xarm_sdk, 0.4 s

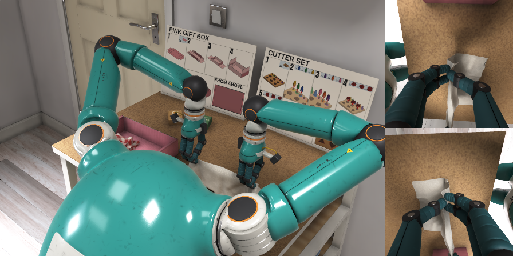R 359 -81 119, -1 0 -100, -100 1 1, 0, tips 0 -12 143, 12 -1 144, -12 -2 145. L 358 119 116, -1 0 -100, 100 -1 -1, 0, tips 0 4 142, 12 -6 145, -12 -6 145. Base. Camera -496 -550 897, 67 53 -53, 62 -78 0
right.set_servo_cartesian([359.2, -81.3, 118.7, 179.5, -0.1, -90.6])
right.set_gripper_position(0)
right.move_thumb(0.0, -12.5, 143.5)
right.move_index(11.5, -0.6, 144.3)
right.move_middle(-11.5, -2.3, 144.6)
left.set_servo_cartesian([357.6, 118.9, 116.3, -179.3, 0.0, 89.7])
left.set_gripper_position(0)
left.move_thumb(0.0, 4.4, 142.3)
left.move_index(11.5, -5.6, 144.7)
left.move_middle(-11.5, -5.8, 144.7)
base.move(0.0, 0.0, 0.0)

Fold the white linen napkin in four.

right.set_servo_cartesian([355.0, -81.2, 113.1, 179.5, -0.1, -90.6])
right.move_thumb(0.0, -0.6, 138.3)
right.move_index(11.5, -8.3, 140.8)
right.move_middle(-11.5, -11.3, 139.7)
left.set_servo_cartesian([353.2, 118.9, 110.9, -179.2, 0.0, 89.6])
left.move_thumb(0.0, -5.0, 137.5)
left.move_index(11.5, 2.2, 141.4)
left.move_middle(-11.5, 2.7, 140.7)
base.move(0.0, -0.1, 0.0)
